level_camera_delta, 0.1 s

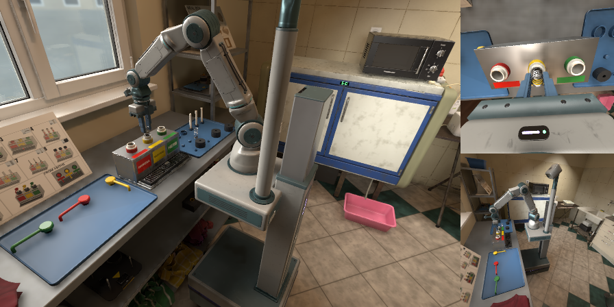R -352 488 979, 0 100 0, 46 0 89, 23. Base. Camera 1483, 2 52 85, 100 -5 0

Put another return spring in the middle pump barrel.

R500517500500500500477 B500500500
